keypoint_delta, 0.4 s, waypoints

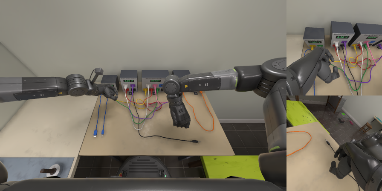R 190 504 225, 10 99 11, 38 6 -92, 5, tips 18 32 106, 18 62 108, 6 44 74, -10 40 66, -22 39 60. L -146 471 356, 66 74 -16, 16 -34 -92, 8, tips 18 -30 107, 18 -64 108, 7 -43 74, -10 -40 66, -21 -39 59. Base. Head 0 50. Camera 1384, 0 79 61, 100 0 0

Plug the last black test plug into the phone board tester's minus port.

R542551427522500484499499481t500500500i500500500m500500500r500500500l500500500 L501500500t500501500i499499500m500500499r500500500l500500500
